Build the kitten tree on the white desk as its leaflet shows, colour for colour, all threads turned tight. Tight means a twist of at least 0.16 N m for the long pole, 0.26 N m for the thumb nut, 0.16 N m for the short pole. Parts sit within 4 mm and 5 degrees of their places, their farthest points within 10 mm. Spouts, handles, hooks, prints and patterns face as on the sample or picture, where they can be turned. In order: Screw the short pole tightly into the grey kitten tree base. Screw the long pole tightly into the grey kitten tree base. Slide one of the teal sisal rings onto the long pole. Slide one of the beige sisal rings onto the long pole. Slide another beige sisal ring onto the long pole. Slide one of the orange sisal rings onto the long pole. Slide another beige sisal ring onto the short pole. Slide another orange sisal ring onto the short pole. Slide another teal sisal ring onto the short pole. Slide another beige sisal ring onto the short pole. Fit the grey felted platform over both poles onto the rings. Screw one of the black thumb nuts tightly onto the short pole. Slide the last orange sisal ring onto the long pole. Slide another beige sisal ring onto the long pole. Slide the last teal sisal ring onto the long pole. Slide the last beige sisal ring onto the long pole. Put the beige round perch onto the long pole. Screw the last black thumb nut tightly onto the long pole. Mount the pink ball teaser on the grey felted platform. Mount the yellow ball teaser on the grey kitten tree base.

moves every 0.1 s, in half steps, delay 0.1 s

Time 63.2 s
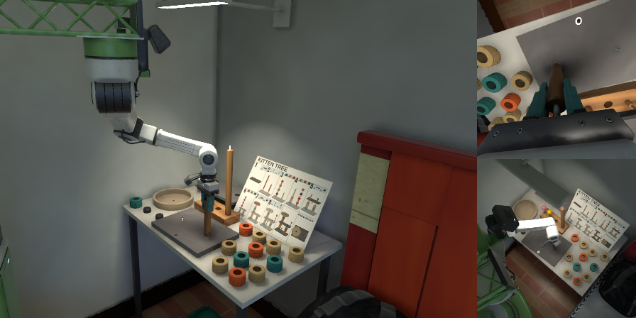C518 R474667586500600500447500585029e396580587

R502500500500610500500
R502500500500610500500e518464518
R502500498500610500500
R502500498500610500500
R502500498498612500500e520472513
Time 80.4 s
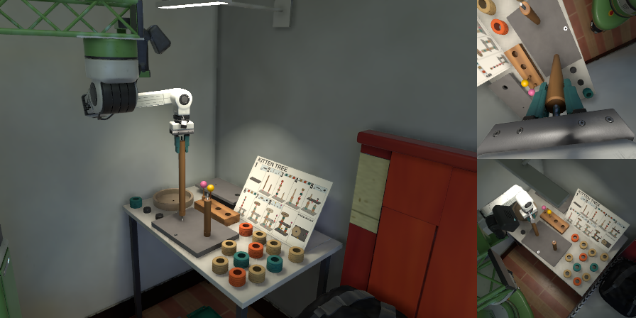C518 R442615619500600500410500457029e367560585

R500508500
R502518498
R500520498
R500512500
R500506500
hold
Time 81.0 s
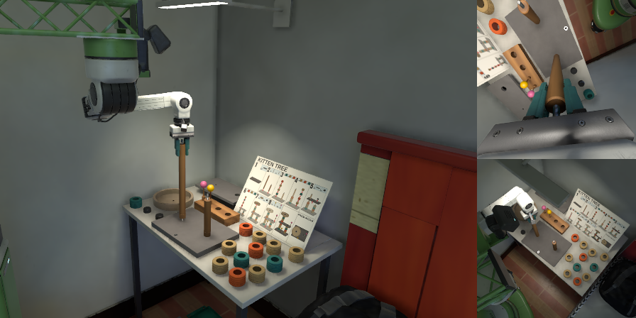C518 R443618619500600500410500457029e367562584

hold
hold
R498502500
R498506500
R498508500
R498508500
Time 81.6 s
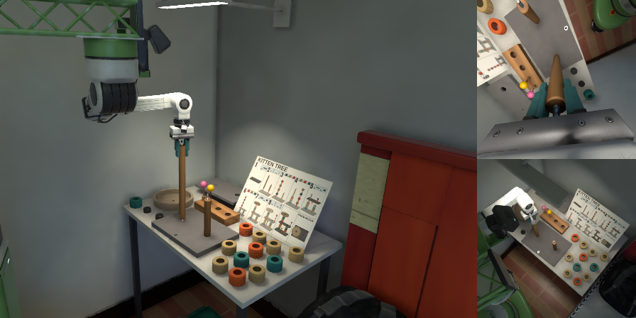C518 R443620619500600500410500457029e368562584

hold
hold
hold
R500500500500544500500e497484503
R500500500500590500500
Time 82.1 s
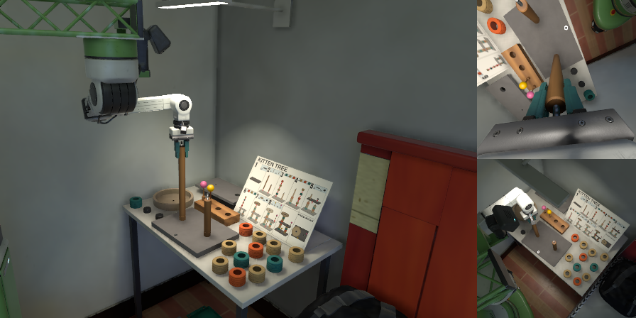C518 R442621619500600500410500457029e367563584

R500500500500610500500
R500500498500612500500e497476505
R500500498500612500500
R500500500500612500500
R500500500500612500500e499482504
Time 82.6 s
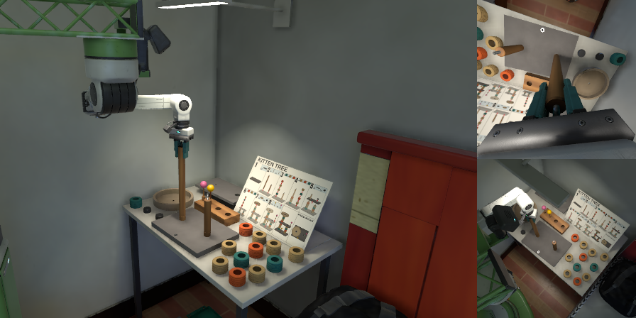C518 R442621619500600500411500546029e367557585

R498500500500612500500
R498500500500610500500
R498500500500610500500e501482504
R498500500500612500500
R498500500500612500500
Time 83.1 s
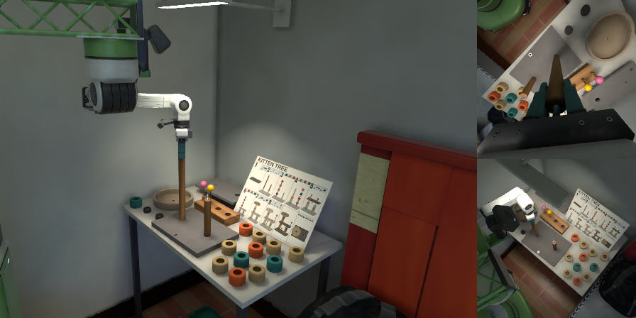C518 R442621619500600500491500600029e367553586

R498500500500612500500e500486502
R500500500500612500500
R500500502500612500500e500488502
R500500502500612500500
R500500502500612500500e500486502
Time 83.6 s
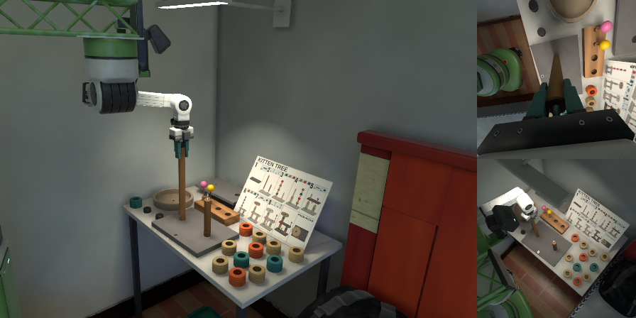C518 R442621619500600500580500560029e367550587

R500500502500612500500
R500500502500612500500
R500500502500610500500e502490502
R500500502500610500500
R500500500500604500500e503490503
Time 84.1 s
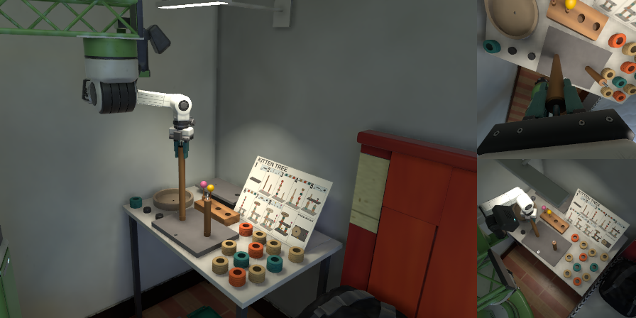C518 R442621619500600500593500465029e367547588

R500500500500568500500
hold
hold
R500500502500500500500
hold
hold
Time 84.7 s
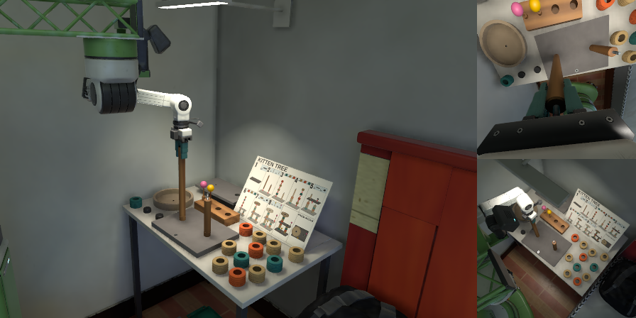C518 R442621619500600500565500424029e367546588

R502502500500500500516
hold
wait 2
R500500500
hold
R498498500500476500500
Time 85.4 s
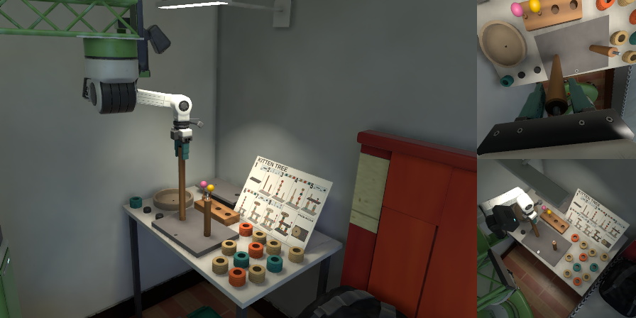C518 R442621619500600500565500424045e368546588

R498500500500434500500
R500500500500404500500e502504500
R502498500500394500500
R500498498500392500500
R500500498500392500500e498512498
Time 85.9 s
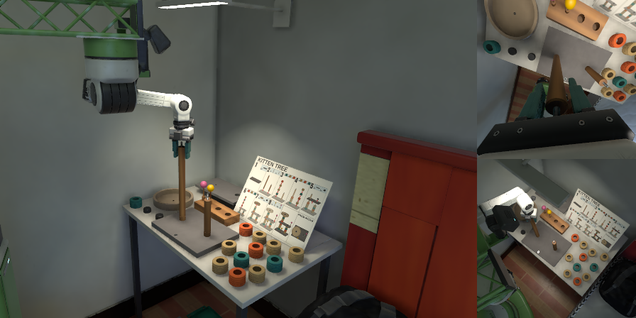C518 R442621619500600500599500483045e367547588

R500500500500392500500
R500500500500392500500e502504500
R498500500500392500500
R500498500500392500500
R500498500500390500500
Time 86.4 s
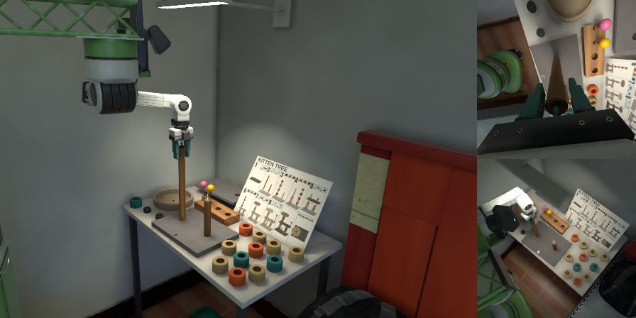C518 R442621619500600500569500572045e367549587

R500498498500390500500e500510498
R500500500500392500500
R500500500500392500500
R500500500500392500500e500512498
R500498500500392500500
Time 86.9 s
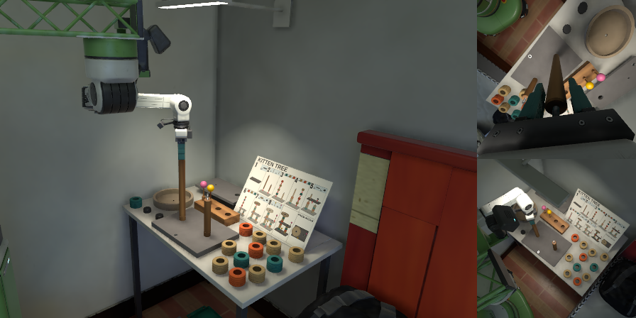C518 R442621619500600500477500597045e367554586

R500498500500392500500
R500500498500392500500e501518496
R500500498500392500500
R498498500500392500500e501514496
R500500500498390500500
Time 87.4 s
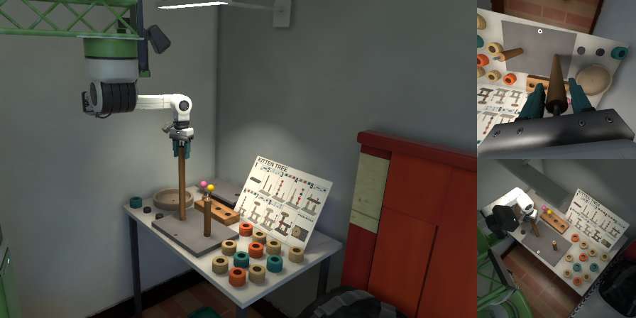C518 R442621619500600501407500536045e367558585

R500500500498390500500e503518497
R500500500500392500500
R500498500502392500500
R500498498500392500500e503520495
R500500500500392500500
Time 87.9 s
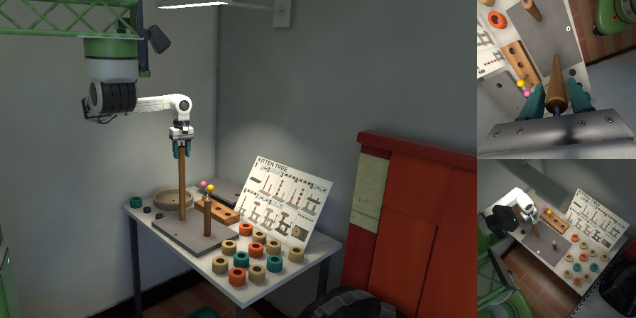C518 R442621619500600500419500442045e367563584

R498500500500392500500e503520495
R500500500500392500500
R500498500500392500500e506524493
R500498500500392500500
R500500500500414500500
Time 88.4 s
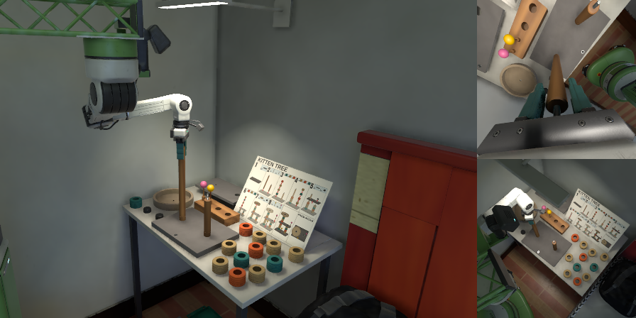C518 R442621619500600500503500400045e368569582

R500500498500456500500
hold
hold
R500500500500500500477
Re497492503
hold
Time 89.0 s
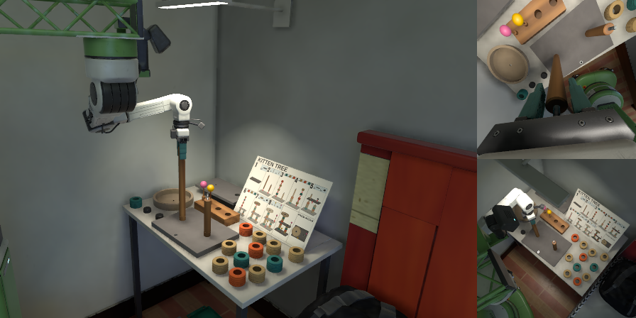C518 R442621619500600500532500405045e369573581

hold
hold
hold
hold
hold
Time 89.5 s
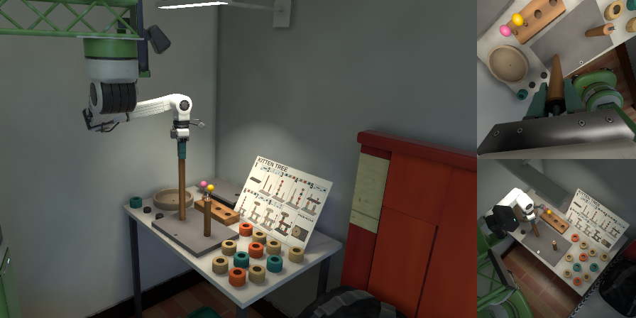C518 R442621619500600500532500405029e369572582

R500500500500502500492
hold
R500500500500500500500
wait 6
R500502500500544500500
R500502500500586500500
